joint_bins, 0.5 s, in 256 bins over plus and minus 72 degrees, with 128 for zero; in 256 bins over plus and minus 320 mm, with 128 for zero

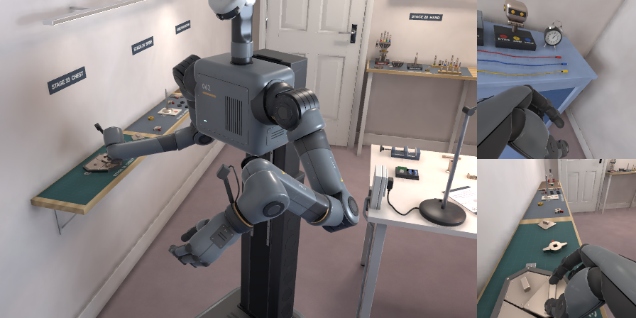R joints -26 13 29 99 -21 -87 155, 145 -676 37, 20 -58 -79, -98 -17 -12, 9, tips 16 30 123, 25 66 125, 6 45 63, -14 43 56. L joints 2 38 18 125 69 -85 63, 517 284 306, 3 -82 -57, -90 -27 34, 8, tips 16 -29 123, 25 -63 125, 6 -44 75, -13 -40 67. Torso joints 754. Base. Camera 959 888 887, -63 -63 -46, -70 71 1

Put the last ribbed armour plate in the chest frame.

130 128 130 127 131 128 128 0 129 128 128 128 128 128 128 128 128 128 128 128 128 128 128 128 128 128 128 22 128 128 128 128 128 128 128 128 128 128 128 128 128 128 128 128
